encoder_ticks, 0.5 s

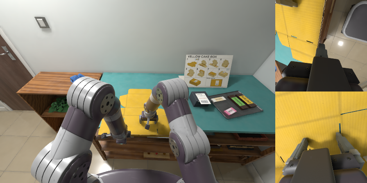R joints -19 52 -7 112 -13 14 31, 475 -57 817, 18 0 -98, 1 -100 0, 94. L joints -24 14 27 133 36 -13 -102, 340 96 859, 31 1 -95, -95 0 -31, 0. Torso joints 664. Base. Camera 21 3 1545, 72 2 -69, 3 -100 0
1829,2640,1970,3322,1894,2203,2405,94,1775,2211,2358,3557,2454,1902,889,0,664,0,0,2048

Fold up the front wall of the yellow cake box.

1830,2655,1976,3317,1891,2189,2403,94,1834,2356,2227,3486,2535,1941,747,0,663,0,0,2048
